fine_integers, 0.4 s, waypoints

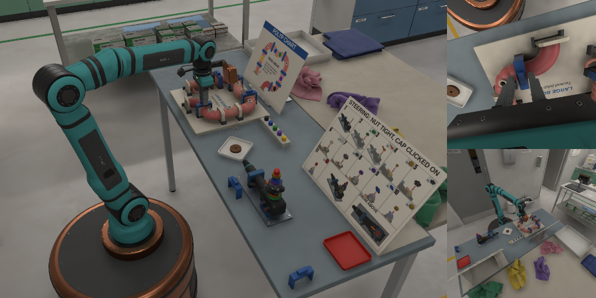R 478 5 943, 0 0 -100, 33 94 0, 28. Base. Camera -420 -1108 1848, 52 58 -63, 74 -67 0
47780,530,94281,-5328,-30943,-61,2787,0,0,0

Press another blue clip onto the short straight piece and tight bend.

47571,-5,96357,-5249,-30876,98,2787,-2,4,0
